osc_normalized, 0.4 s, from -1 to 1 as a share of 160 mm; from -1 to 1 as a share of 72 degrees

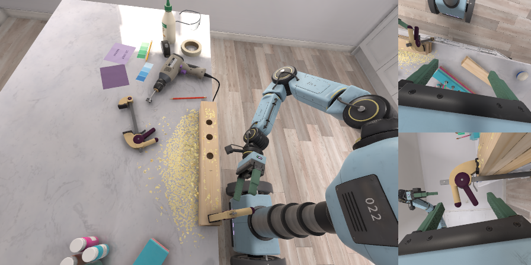R 337 -56 115, 34 94 6, 13 2 -99, 94. L 360 238 356, -1 0 -100, 0 100 0, 110. Camera 536 42 674, -9 -47 -88, -99 0 11

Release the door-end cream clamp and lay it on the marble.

[0.076, 0.179, 0.027, 0.001, -0.001, 0.057, -0.64, 0.000, -0.001, 0.000, 0.000, 0.000, 0.000, -1.00]
